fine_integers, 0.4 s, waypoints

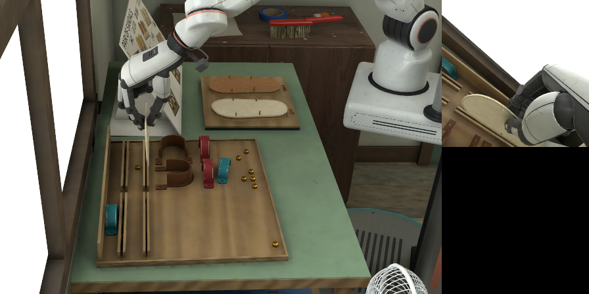R 610 545 147, 4 -10 -99, 92 38 0, 0, tips 22 56 176, 34 75 178, 9 76 178, -14 61 79, -31 59 72. Base. Camera 86 1765 923, 23 -81 -54, -96 -29 4
61003,54500,14718,16941,25374,-946,0,2151,5566,17609,3385,7546,17774,857,7571,17779,-1444,6095,7933,-3117,5932,7202,0,0,0

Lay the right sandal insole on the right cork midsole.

59521,45941,19792,19930,24234,-2659,0,2255,6525,17327,3224,7150,17647,896,7168,17590,-1488,6160,7892,-3029,5850,7245,1,-2,0
